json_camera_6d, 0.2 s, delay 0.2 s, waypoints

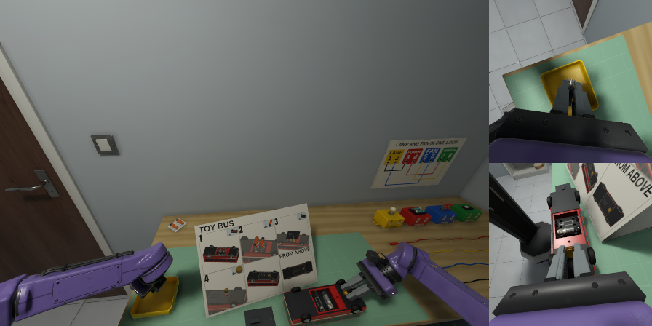R 336 416 569, -74 63 22, -14 -47 87, 16. L -319 409 587, -38 72 58, 42 -43 80, 13. Base. Camera 721, 0 -88 -47
{"right": {"position": [0.336, 0.416, 0.569], "rotation": [-0.655, -0.618, -0.434, -0.135, -0.469, 0.872], "gripper": 0.016}, "left": {"position": [-0.319, 0.409, 0.587], "rotation": [-0.821, -0.554, 0.138, 0.422, -0.427, 0.800], "gripper": 0.013}, "base": [0.000, 0.000, 0.000]}

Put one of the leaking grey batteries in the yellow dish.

{"right": {"position": [0.336, 0.421, 0.572], "rotation": [-0.667, -0.606, -0.434, -0.140, -0.470, 0.872], "gripper": 0.000}, "left": {"position": [-0.317, 0.431, 0.589], "rotation": [-0.826, -0.548, 0.132, 0.413, -0.430, 0.803], "gripper": 0.000}, "base": [0.000, 0.000, 0.000]}
